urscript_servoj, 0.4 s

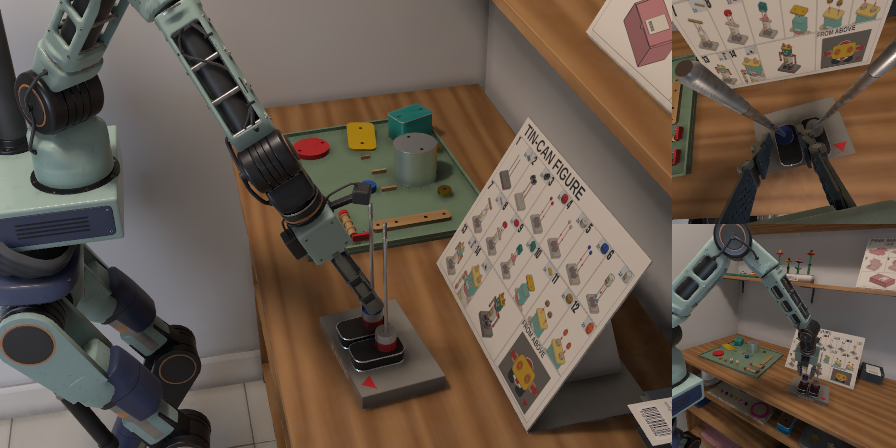R joints 53 33 1 106 44 34 -95, 455 -360 110, 45 6 -89, 14 -99 0, 41. Torso joints 345. Base. Camera 222 -1551 1012, 14 83 -54, 98 -18 -4
servoj([0.9188, 0.5790, 0.0196, 1.8516, 0.7594, 0.5931, -1.6598])
rq_move(178)
set_torso([0.345])
set_base([0.000, 0.000, 0.0000])

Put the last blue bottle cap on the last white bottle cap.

servoj([0.9687, 0.4144, -0.0072, 1.8729, 0.6538, 0.8006, -1.7003])
set_base([0.000, 0.000, -0.0003])
